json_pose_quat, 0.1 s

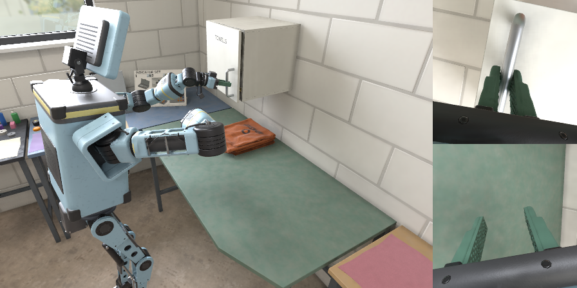R 473 -234 257, 60 -6 -80, 79 -8 61, 50. L 699 -59 459, 89 -38 -27, 39 92 0, 14. Base. Camera -237 -1092 950, 54 66 -52, 77 -64 -1
{"right": {"position": [0.473, -0.234, 0.257], "rotation": [0.236, 0.701, 0.637, 0.216], "gripper": 0.050}, "left": {"position": [0.699, -0.059, 0.459], "rotation": [0.591, 0.159, 0.782, -0.120], "gripper": 0.014}, "base": [0.000, 0.000, 0.000]}

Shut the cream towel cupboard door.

{"left": {"position": [0.707, -0.060, 0.458], "rotation": [0.590, 0.162, 0.782, -0.118], "gripper": 0.007}}
